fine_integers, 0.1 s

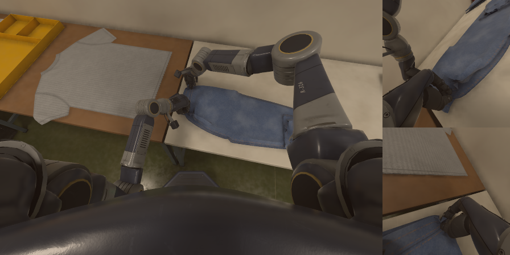R 610 6 840, -14 -8 -99, 87 47 -16, 0, tips 15 37 125, 22 52 126, 9 52 127, -12 47 122, -28 49 109. L 455 29 840, 14 -16 -98, -66 72 -21, 0, tips 15 -38 124, 21 -52 126, 5 -52 125, -12 -47 122, -28 -49 110. Base. Head 0 66. Camera 92 0 1458, 41 0 -91, 0 -100 0
60992,589,84014,-15641,-26252,2095,21,1525,3700,12461,2192,5216,12577,859,5225,12688,-1232,4683,12207,-2765,4889,10899,45476,2926,83981,-11068,28426,-3064,0,1510,-3787,12441,2101,-5196,12586,527,-5174,12469,-1216,-4712,12157,-2807,-4868,10965,0,0,0,0,11519

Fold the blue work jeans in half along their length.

60906,602,84185,-15614,-26243,2120,0,2068,7550,10418,1912,3057,11527,525,3882,11958,-1232,4675,12207,-2755,4885,10899,45470,2941,84080,-11056,28473,-3004,0,2017,-7530,10451,1905,-2986,11469,514,-4302,12012,-1217,-4791,12159,-2797,-4864,10965,-5,-3,-1,-4,11510
